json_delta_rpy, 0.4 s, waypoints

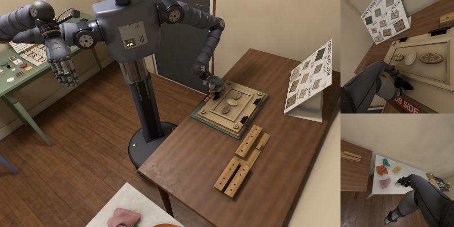R 401 -300 563, 0 0 -100, 100 0 0, 96, tips 15 -12 123, 21 106 124, 4 106 125, -13 107 122, -28 104 102. L 285 388 64, 0 1 -100, -25 -97 -1, 26, tips 14 -26 125, 24 -67 126, 6 -67 126, -10 -40 66, -21 -39 59. Base. Camera 1214 -179 1052, -67 18 -72, 37 92 -11

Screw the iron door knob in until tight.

{"right": {"position": {"x": -0.5, "y": 0.3, "z": 0.3}, "thumb": {"thumb_x": -0.1, "thumb_y": 0.1, "thumb_z": 0.0}}, "left": {"position": {"x": 1.4, "y": 0.7, "z": -0.5}, "rotation": {"roll": -0.2, "pitch": 0.8, "yaw": -44.5}, "grip": 0.10, "thumb": {"thumb_x": 2.0, "thumb_y": -15.0, "thumb_z": -4.0}, "index": {"index_x": -1.0, "index_y": 8.0, "index_z": -2.0}, "middle": {"middle_x": 0.0, "middle_y": 8.0, "middle_z": -3.0}, "ring": {"ring_x": 0.0, "ring_y": 0.0, "ring_z": -5.1}, "little": {"little_x": 1.1, "little_y": -0.6, "little_z": -3.5}}, "base": {"forward": -0.2, "left": 0.0, "turn_left": 0.0}}
